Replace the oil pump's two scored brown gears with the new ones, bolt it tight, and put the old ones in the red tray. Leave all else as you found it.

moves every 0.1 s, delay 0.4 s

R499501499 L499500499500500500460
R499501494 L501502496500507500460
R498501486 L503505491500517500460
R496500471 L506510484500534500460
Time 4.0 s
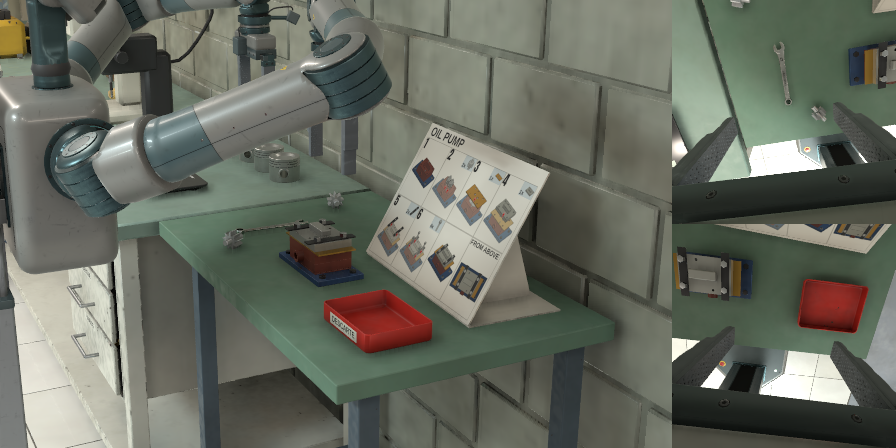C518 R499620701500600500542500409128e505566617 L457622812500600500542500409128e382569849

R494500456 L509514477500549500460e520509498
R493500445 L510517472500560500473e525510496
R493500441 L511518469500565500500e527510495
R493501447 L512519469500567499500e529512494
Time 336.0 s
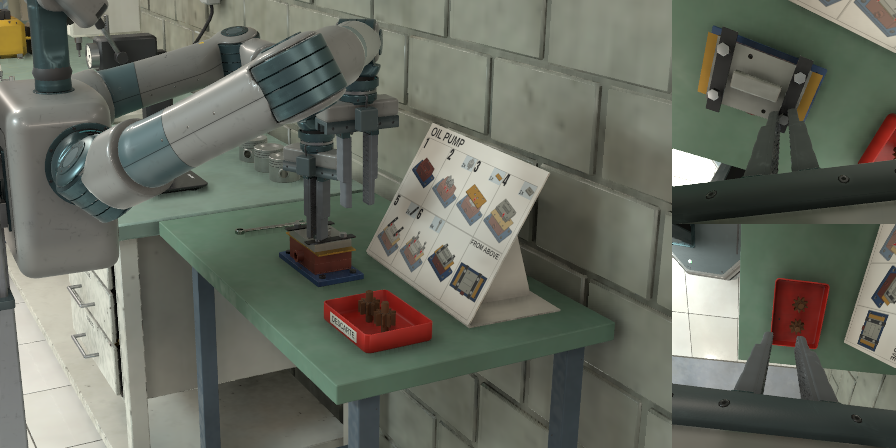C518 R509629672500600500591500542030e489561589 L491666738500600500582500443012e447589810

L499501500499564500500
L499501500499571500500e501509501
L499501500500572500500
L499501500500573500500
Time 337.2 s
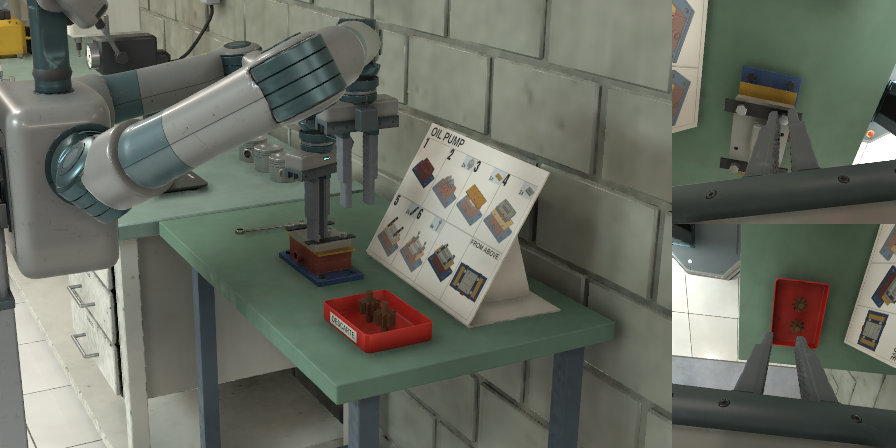C518 R509629672500600500591500542030e489561589 L491666738499600500412500452012e448597811

L499501501500573499500
L499501501500573499500
L499501501500573500500e500505501
L500501501500572500500
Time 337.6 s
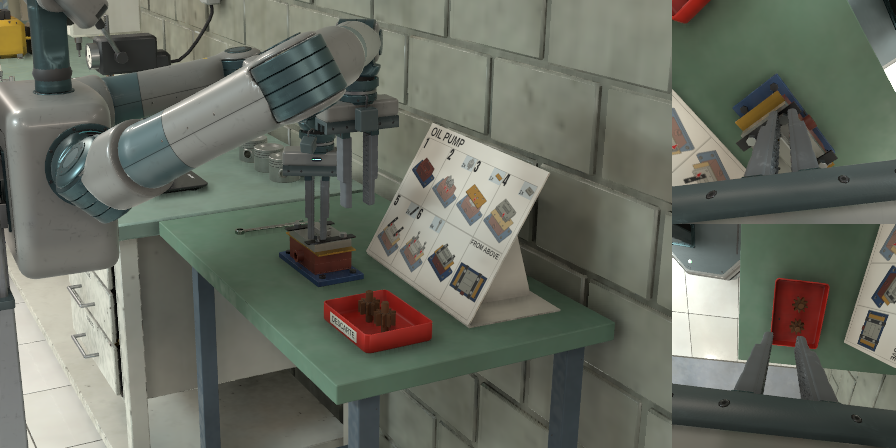C518 R509629671500600500591500542030e489561589 L491666738499600500406499535012e449599811

L500501501500572500500
L500501501500572500500e500505501
L500501501499573499500
L500501501499569499500
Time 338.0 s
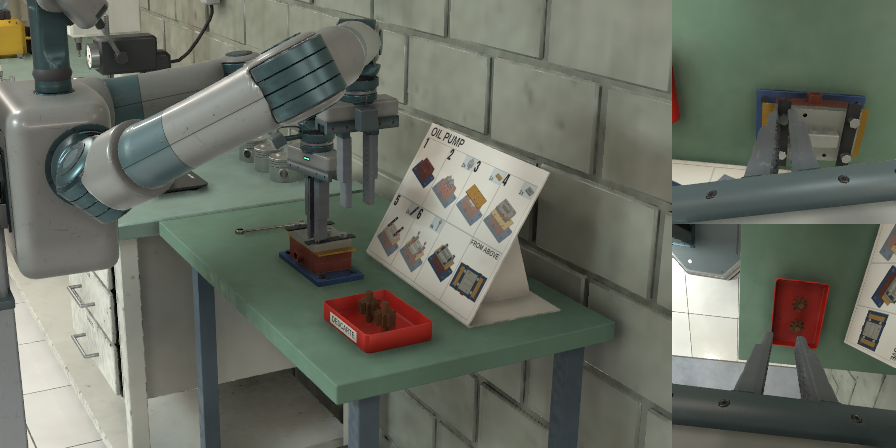C518 R509629672500600500591500542030e489561589 L491666738500600501465499593012e449601811

L500500501499549499500
L500500501500526500500
hold
hold
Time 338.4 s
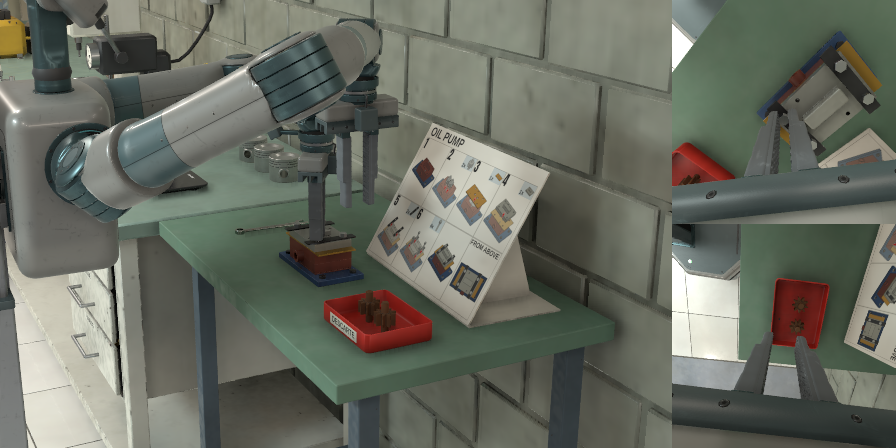C518 R509629672500600500591500542030e489561589 L491666738500600500537500593012e449603811

hold
L499501500500500500500
hold
hold
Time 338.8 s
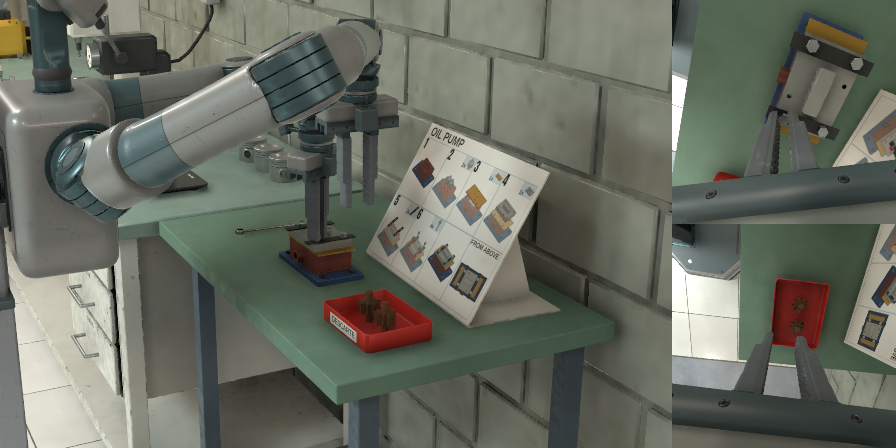C518 R509629672500600500591500542030e489561589 L491666738500600500557500582012e449604811

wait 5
L499501500500500500510
L499501500500500500509
hold
L499500501500487499500
L498500501500468499500
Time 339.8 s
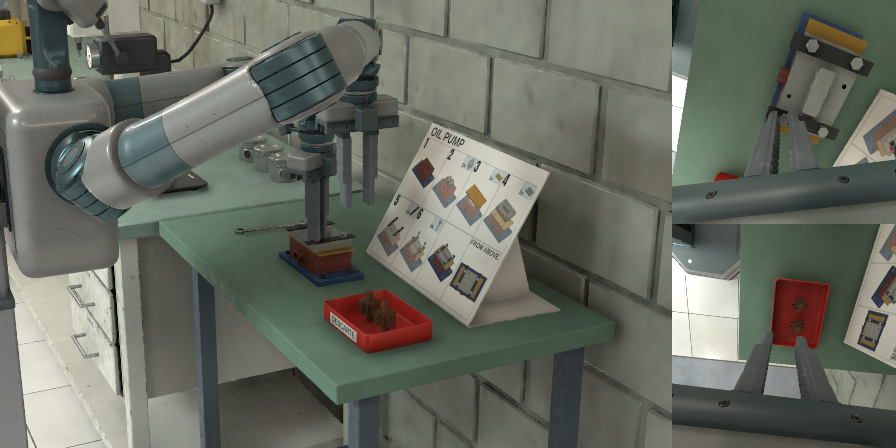C518 R510629672500600500591500542030e489561589 L491666738500600500557500582022e449604811

L499500501500449499500
L499500500500438500500
L499500500500432500500e500493499
L498500500500429500500
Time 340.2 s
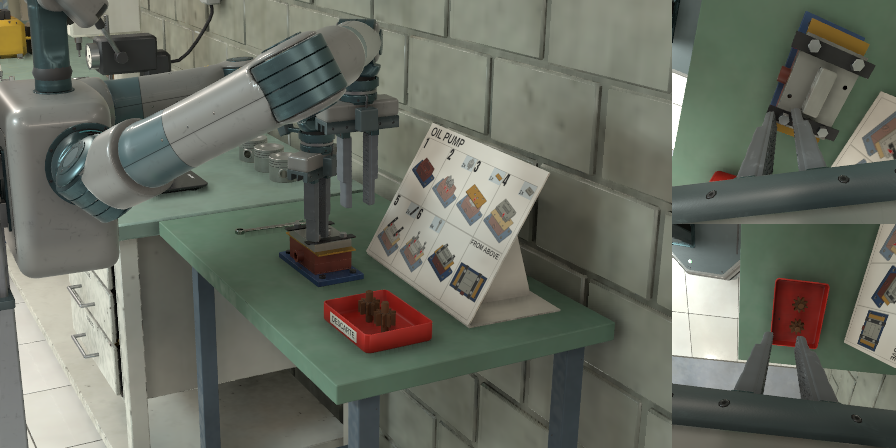C518 R510629672500600500591500542030e489561589 L491666738500600500546500589021e449604811

L498500500500427500500
L498500500500427500500
L499501501500427500500
L499501500500428500500e500492499
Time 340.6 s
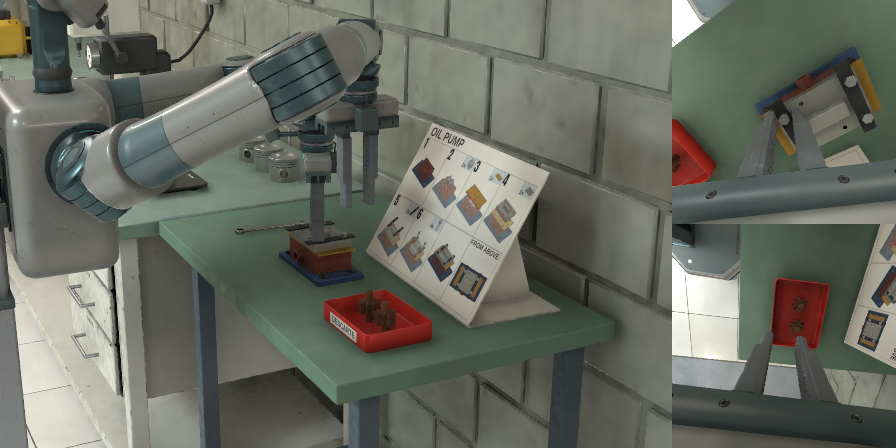C518 R510629672500600500591500542030e489561589 L491666738500600500462500593021e449603811

L499501500500427500500
L499500500500427500500
L499500500500427500500
L499500501500428500500e500494499
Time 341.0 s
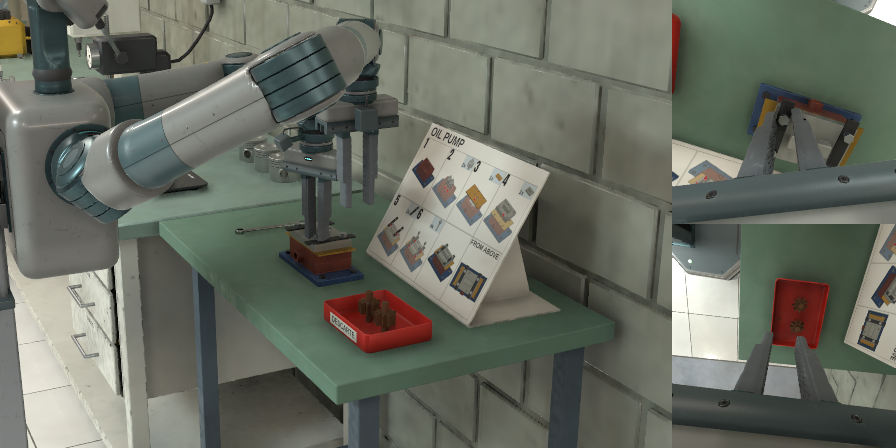C518 R510629672500600500591500542030e489561589 L491666738500600500409500542021e449602811

L499501500500428501500
L498501500500427500500e499492500
L498501500500427500500
L499500501500427500500
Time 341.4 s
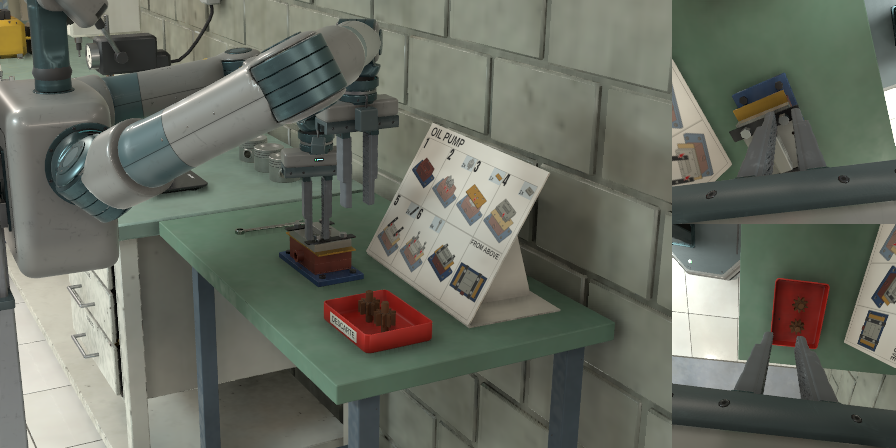C518 R510629672500600500591500542030e489561589 L491666738500600500414500449021e449599811

L499500501500428500500e499490499
L499500501500427500500
L499500500500427500500
L498500500500427500500
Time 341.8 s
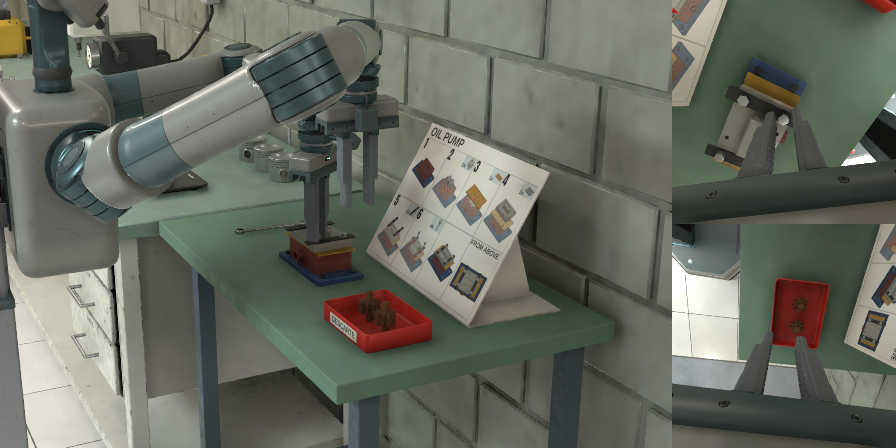C518 R510629672500600500591500542030e489561589 L491666738500600500471500404021e448597811

L499500500500428500500e499490499
L499501500500429500500
L499501500500435500500
L499501500500446500500
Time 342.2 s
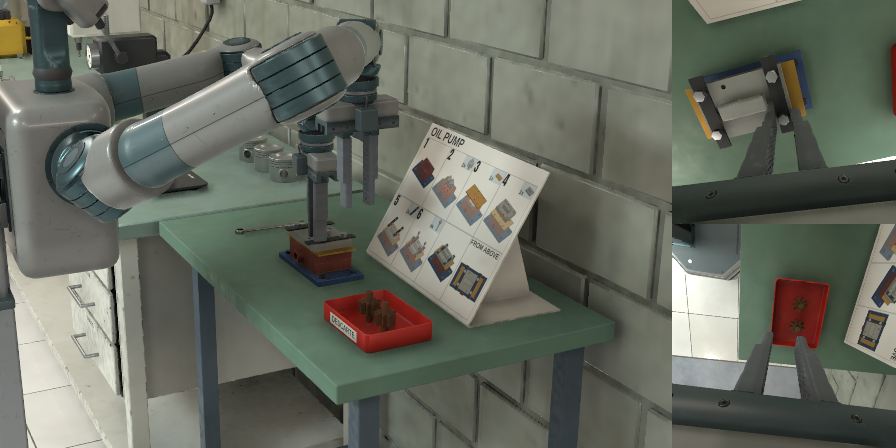C518 R509629672500600500591500542030e489561589 L491666738500600500562500422021e448594811

L499500501500466499500
L499500501500483499479
hold
L499500500
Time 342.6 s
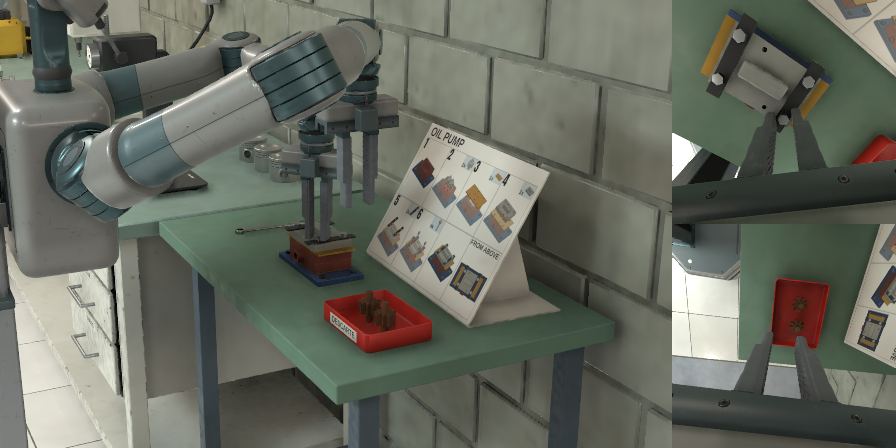C518 R510629672500600500591500542030e489561589 L491666738500600500597500477021e448591810

hold
L499500500499506500500
L499500500499526500500e500501500
L499500500500548500500
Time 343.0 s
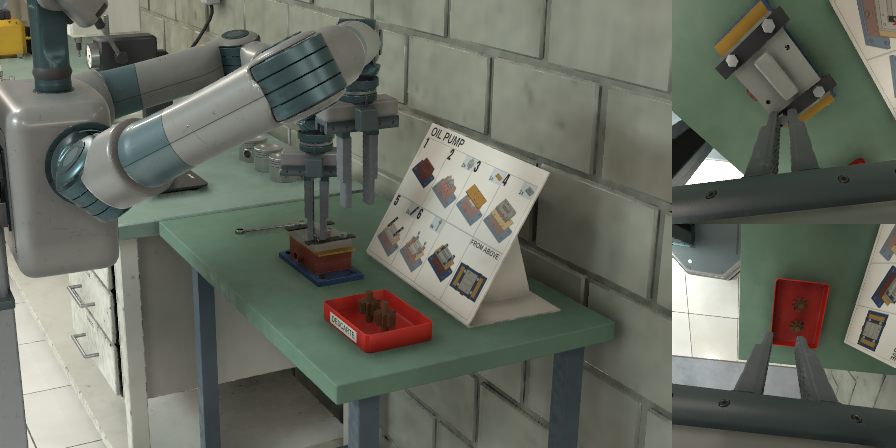C518 R509629672500600500591500542030e489561589 L491666738500600500600500492012e448590810

L499500500500563500500
L499500500500569500500
L499500500499570500500e501509501
L499500500499570500500
L499500500500570500500
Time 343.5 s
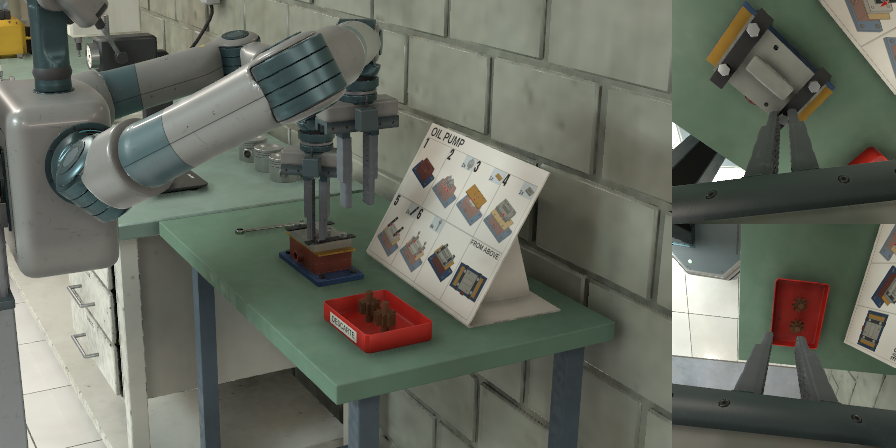C518 R509629672500600500591500542030e489561589 L491666738500600500587500450012e448592810

L499500500500571499500
L499500500500571499500e501506500
L499500500499571500500
L499500500500570500500
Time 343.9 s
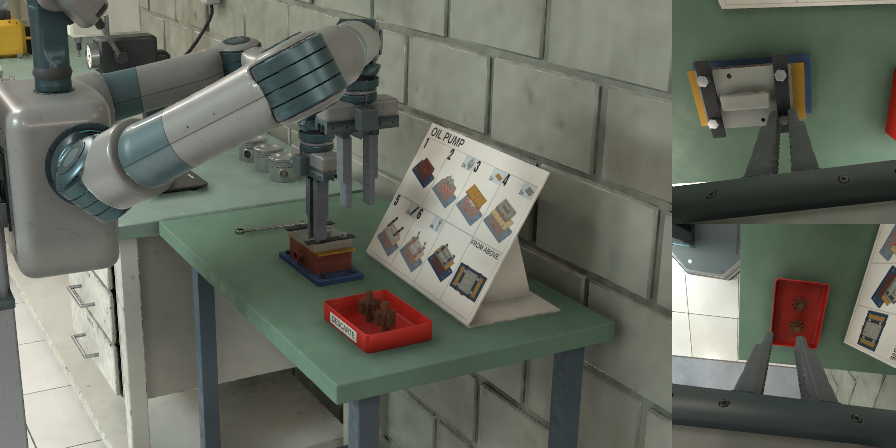C518 R510629672500600500591500542030e489561589 L491666738499600500523500403012e448595811

L499500500500570500500
L499500500500571500500e500505501
L499500500499571500500
L499500500499571500500
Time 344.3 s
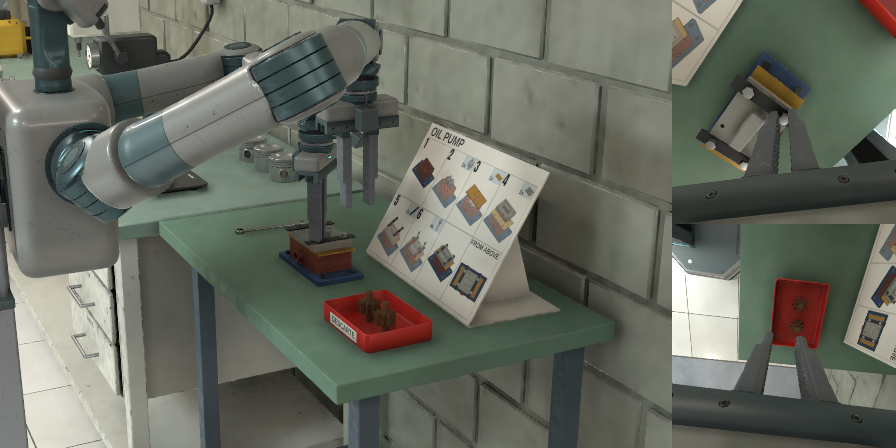C518 R510629672500600500591500542030e489561589 L491666738499600500452500412012e448598811

L499500500499570500500e500505501
L499501500500570499500
L499501500500571499500
L499501500500571499500
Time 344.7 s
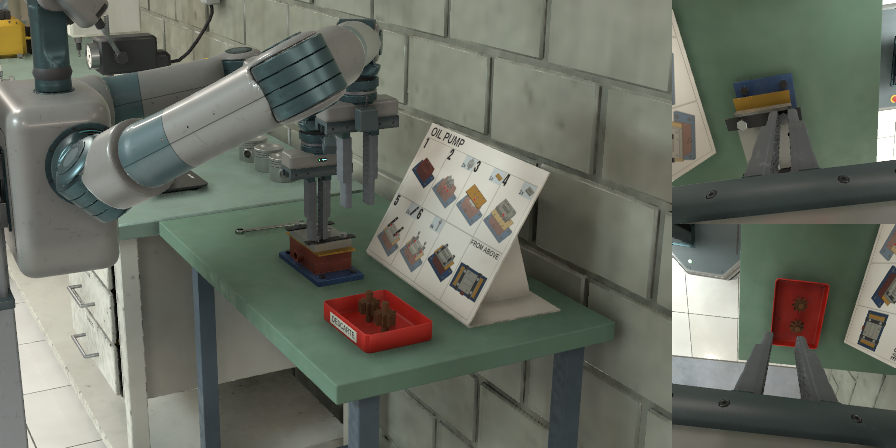C518 R509629672500600500591500542030e489561589 L491666738499600500401499487012e449600811

L499501500499571500500e499504502
L499501500499570500500
L499501500500570500500
L499501500500571500500
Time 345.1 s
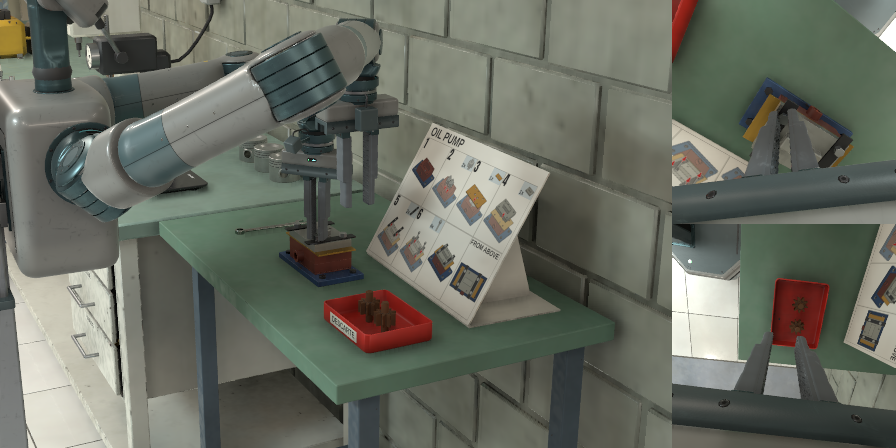C518 R510629672500600500591500542030e489561589 L491666738500600501423499564012e449602811

L499501500500571500500e499503502
L499500500500568500500
L499500500500550500500
hold
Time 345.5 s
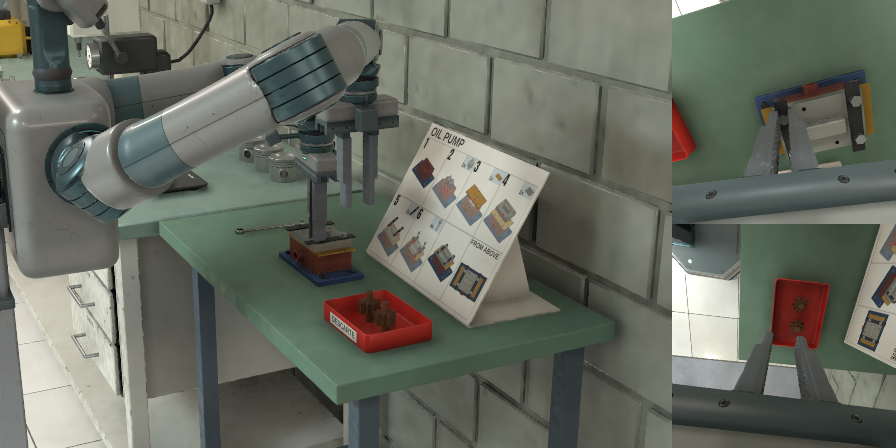C518 R509629672500600500591500542030e489561589 L491666738500600501485499599012e449604811

hold
hold
hold
hold
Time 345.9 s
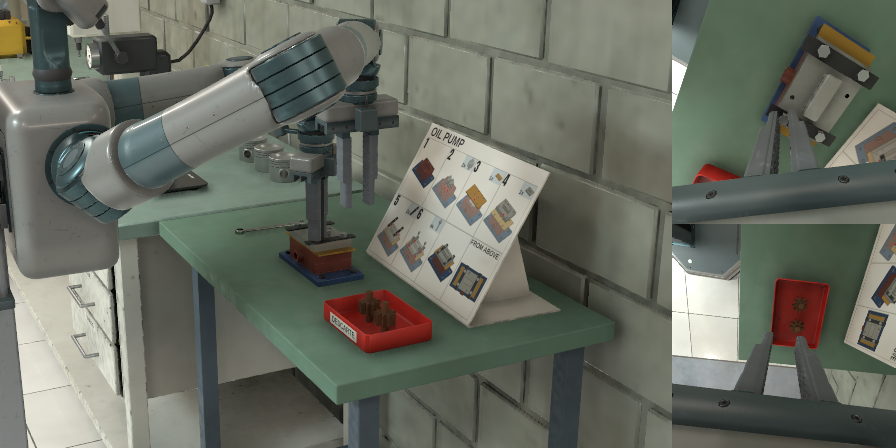C518 R510629672500600500591500542030e489561589 L491666738500600501554499584012e449604811

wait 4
L499499500499500500510
L499499500499500500509
hold
L498501501
L498501501500490500500
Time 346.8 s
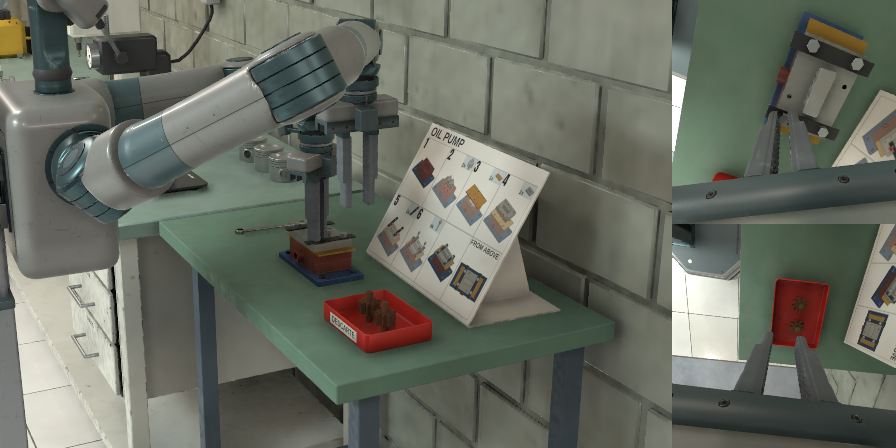C518 R510629672500600500591500542030e489561589 L491666738500600500557500582021e449604811

L498501501501467500500
L499501500501446500500
L499501500500432500500e501494498
L499500500500429500500
L499500501500427500500
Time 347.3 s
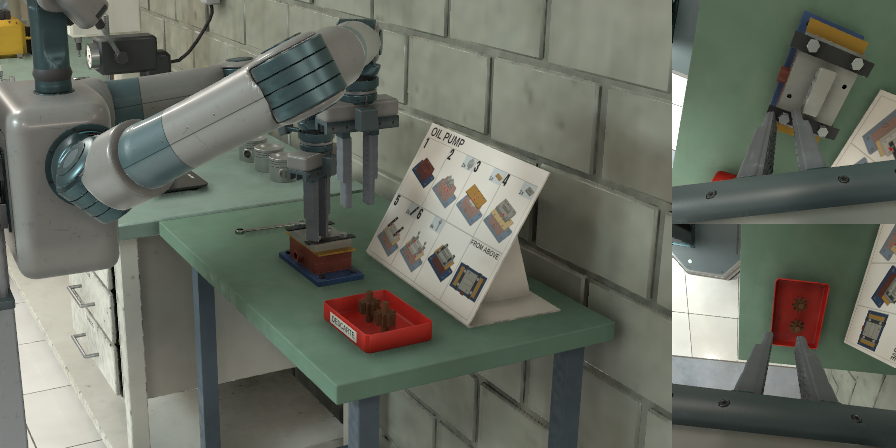C518 R510629672500600500591500542030e489561589 L491666738500600500552500585021e449604811

L498500500500427500500
L498500500500427500500e500495499
L499500500500428500500
L499501500501428500500
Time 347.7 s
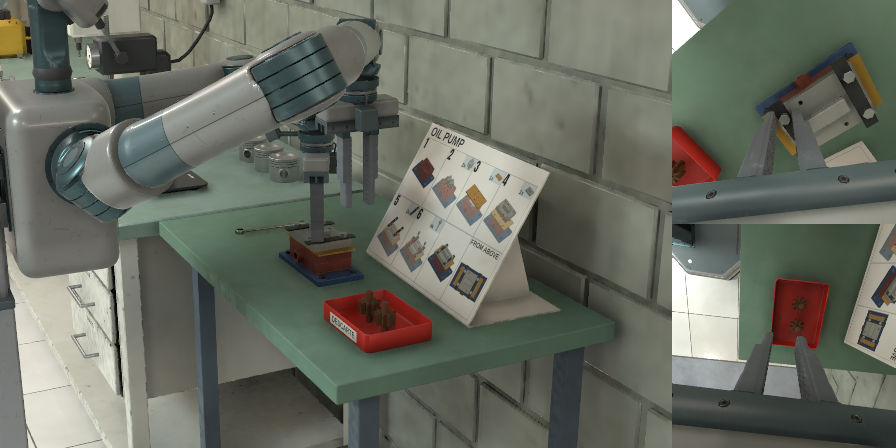C518 R510629672500600500591500542030e489560589 L491666738500600500478500598021e449603811

L499501501501427500500e500493499
L499501500500427500500
L499500500500427500500
L498500500500427500500e499492500
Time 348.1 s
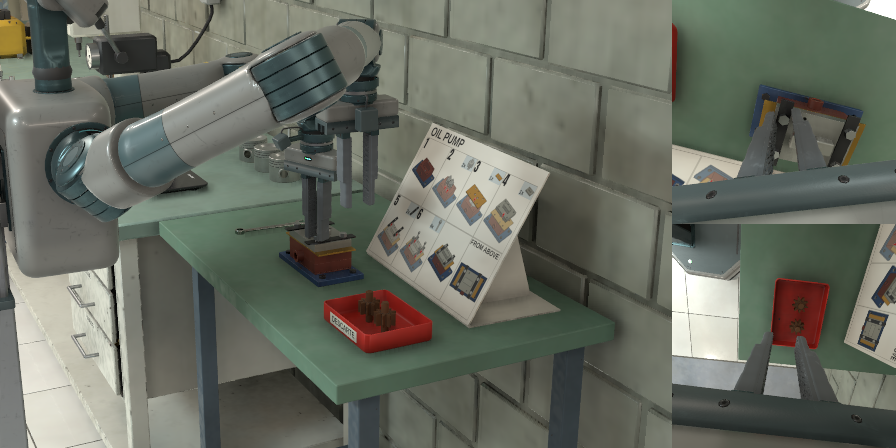C518 R509629672500600500591500542030e489561589 L491666738500600500408500538021e449601811

L498500501500427500500
L499500500500428500500
L499500500500428500500
L499500500500427500500e500491498
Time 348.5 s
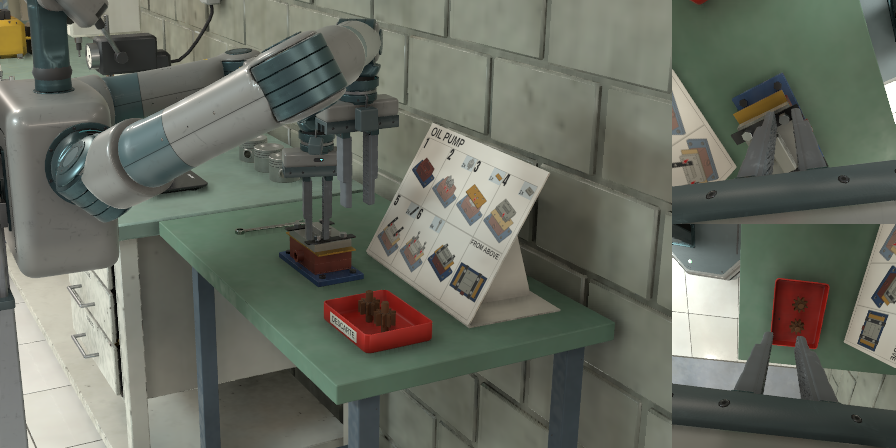C518 R509629672500600500591500542030e489561589 L491666738499600500411500455021e449599811

L499501500500427500500
L499501501500427500500
L499501500500428500500e499491499
L499500501500427500500
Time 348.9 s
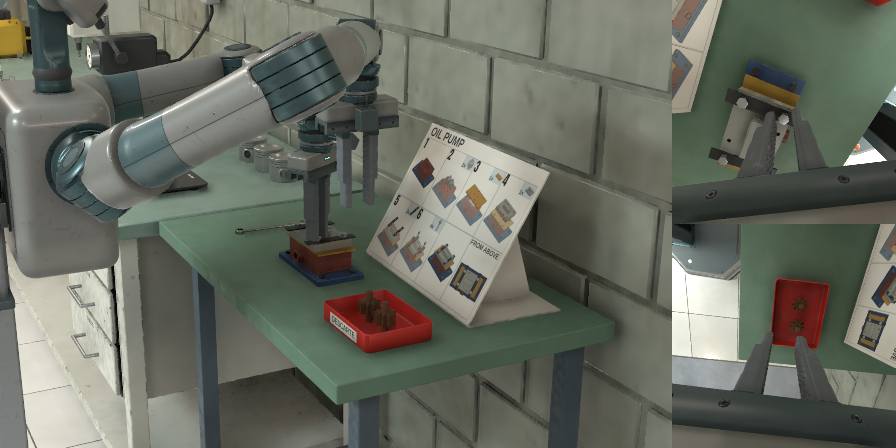C518 R510629672500600500591500542030e489561589 L491666738500600500475500403021e448597811

L499500500500427500500
L499500500500430500500
L499501500500437500500e499491499
L499501501500450500500
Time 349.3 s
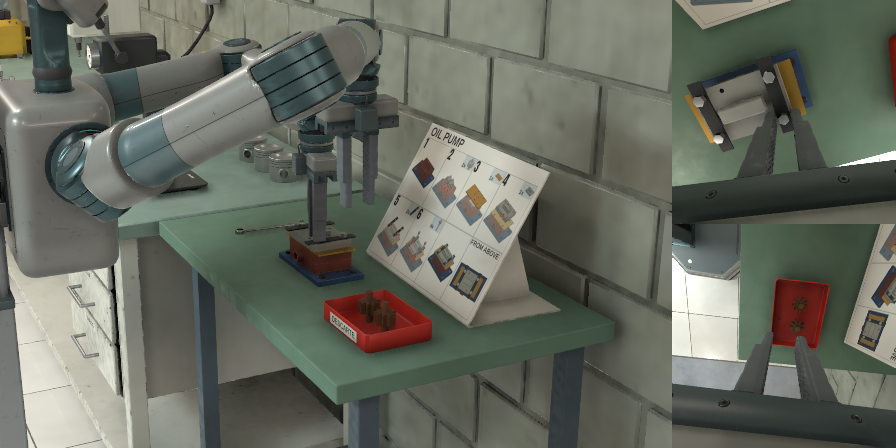C518 R510629672500600500591500542030e489561589 L491666738500600500557500418021e448594810

L498500501500469499500
L498500500500486499479
hold
hold
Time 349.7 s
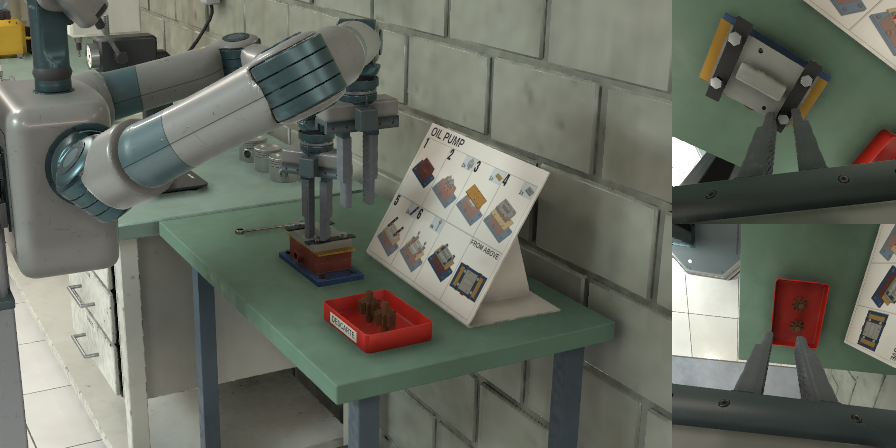C518 R510629672500600500591500542030e489561589 L491666738500600500598500480021e448591810

hold
L499501500500509500500
L499501500500530500500
L499501500500551500500
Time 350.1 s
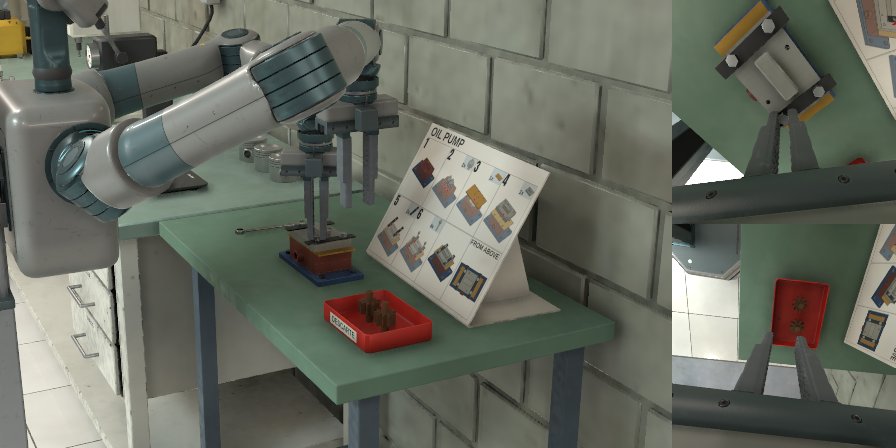C518 R510629672500600500591500542030e489561589 L491666738501600500600499492012e448590810

L499501500499565500500e501509501
L499501500500570500500
L499501500500571500500
L499501500500570500500
L499501500500570500500e502508499
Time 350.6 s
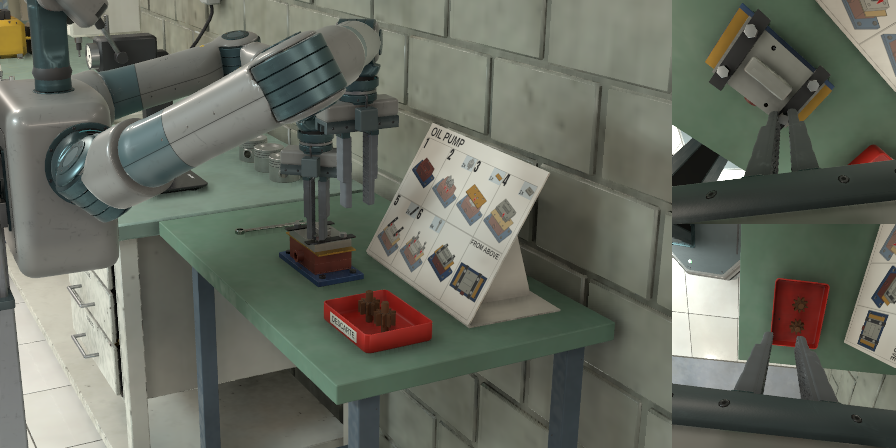C518 R510629672500600500591500542030e489561589 L491666738500600500585500447012e448592811

L499501500500570500500
L499501500500571500500
L499501500500571500500
L499501500500571500500e501507500
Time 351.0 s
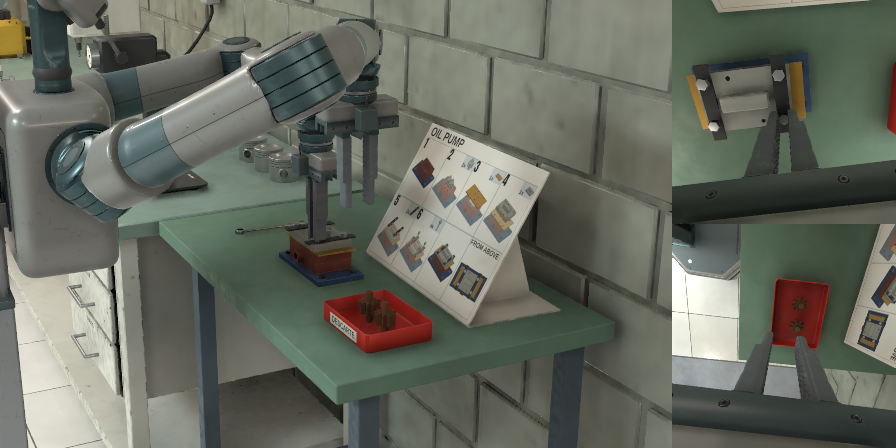C518 R509629672500600500591500542030e489561589 L491666738500600500519500402012e448595811

L499501500500571500500
L499501500500571500500
L499501500500570500500e500505501
L499501500500570500500
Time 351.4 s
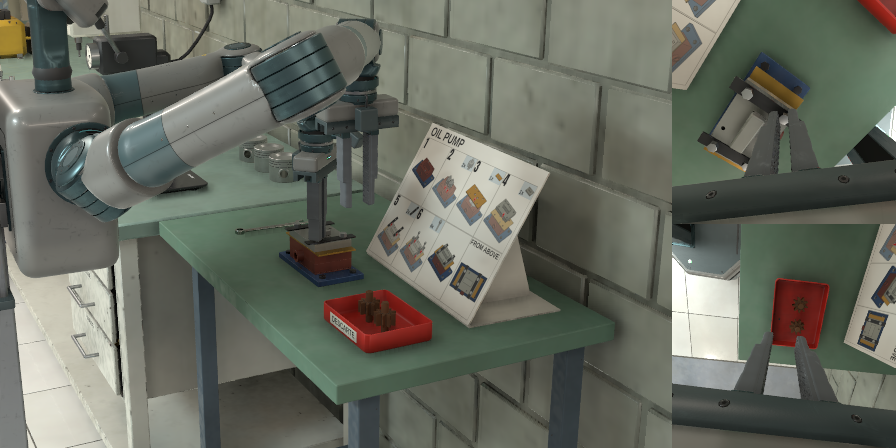C518 R510629672500600500591500542030e489561589 L491666738500600500448500414012e448598811

L499501500500570500500
L499501500500571500500
L499501500499571500500e499504502
L498501500499571500500
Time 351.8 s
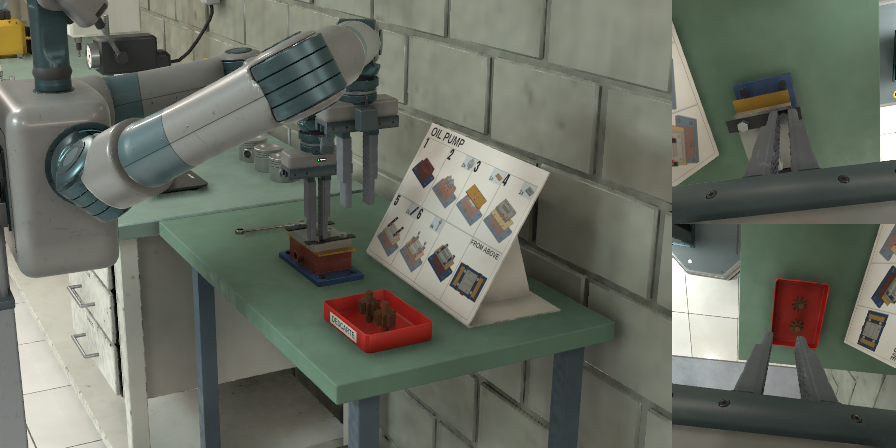C518 R509629672500600500591500542030e489561589 L491666738500600500400500490012e449600811

L498501500499570500500
L498501500500570500500
L499501500500571500500
L499501500500571500500e501503499
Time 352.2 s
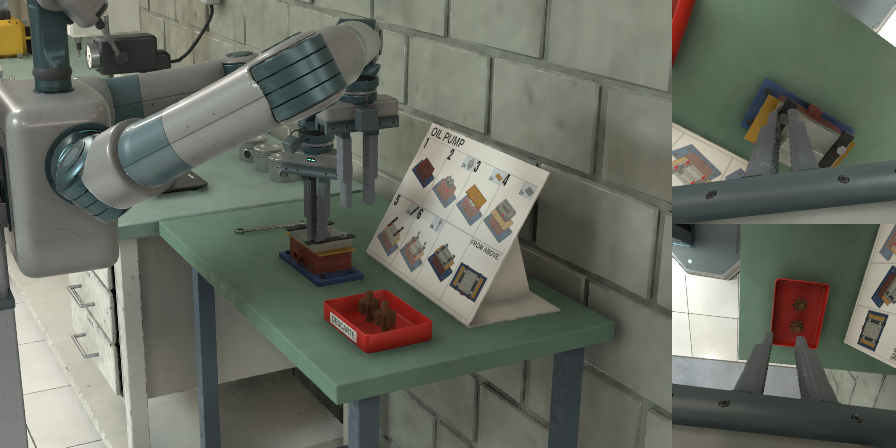C518 R510629672500600500591500542030e489561589 L491666738500600501420499559012e449602811

L499501500500571500500
L499501500500565500500
L499501500500545500500
L499501500499523500500
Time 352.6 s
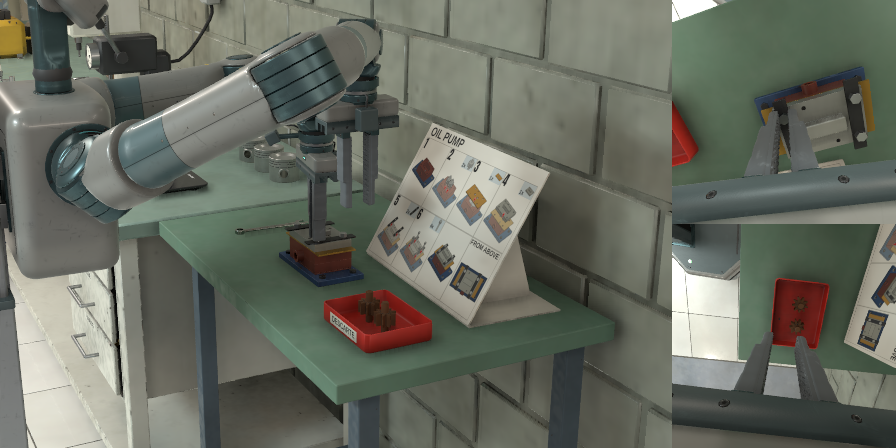C518 R510629672500600500591500542030e489561589 L491666738500600501489499599012e449604811

hold
hold
L499501500500500500500
L499501500500500500510
